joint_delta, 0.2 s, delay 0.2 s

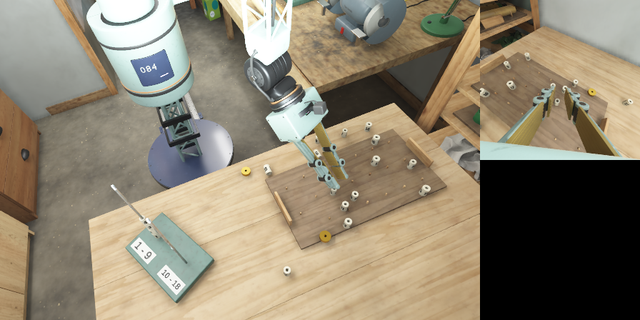R joints -27 57 125 2 -44 -1, 766 361 102, 60 28 -75, 43 -90 1, 27. Torso joints 240. Camera 1100 46 805, -57 12 -81, 36 93 -12

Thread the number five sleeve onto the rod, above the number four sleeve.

R503511495486490508500
